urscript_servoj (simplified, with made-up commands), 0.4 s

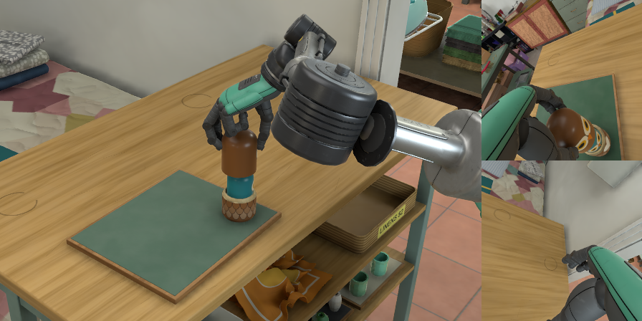R joints 115 9 -70 65 -114 96 -129, 594 15 355, 0 0 -100, 100 0 0, 96, tips 15 -12 123, 21 106 124, 4 106 125, -13 107 122, -28 104 102. L joints -10 112 19 118 72 -84 97, 463 411 163, -1 0 -100, -53 -85 1, 53, tips 15 -15 124, 24 -83 125, 6 -83 125, -10 -42 56, -22 -42 51. Torso joints 240. Camera -470 880 753, 77 -39 -52, -44 -90 3
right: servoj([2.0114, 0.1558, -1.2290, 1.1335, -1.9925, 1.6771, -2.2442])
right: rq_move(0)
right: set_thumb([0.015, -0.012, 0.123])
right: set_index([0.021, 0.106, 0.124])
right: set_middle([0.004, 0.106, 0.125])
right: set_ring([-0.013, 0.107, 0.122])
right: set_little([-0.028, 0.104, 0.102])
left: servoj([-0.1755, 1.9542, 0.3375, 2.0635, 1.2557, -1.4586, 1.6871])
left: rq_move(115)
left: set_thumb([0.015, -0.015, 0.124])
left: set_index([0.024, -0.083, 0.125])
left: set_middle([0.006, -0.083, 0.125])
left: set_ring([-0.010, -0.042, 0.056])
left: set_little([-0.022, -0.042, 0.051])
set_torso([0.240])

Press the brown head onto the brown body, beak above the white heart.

left: servoj([-0.2138, 1.9317, 0.3085, 2.0896, 1.1903, -1.4089, 1.7264])
left: rq_move(154)
left: set_thumb([0.019, -0.056, 0.111])
left: set_index([0.022, -0.060, 0.122])
left: set_middle([0.006, -0.061, 0.120])
left: set_ring([-0.011, -0.041, 0.057])
